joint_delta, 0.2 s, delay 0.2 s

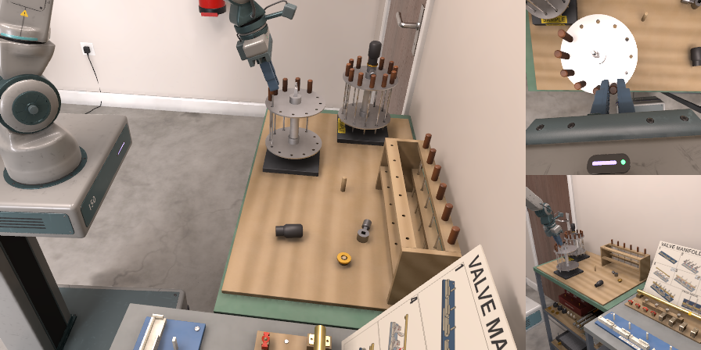R joints -44 18 -22 113 -3 32 27, 534 190 237, 34 0 -94, 0 -100 0, 11. Torso joints 541. Camera 554 -733 691, -4 79 -61, 100 5 0

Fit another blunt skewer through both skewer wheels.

R508526508520508455498489
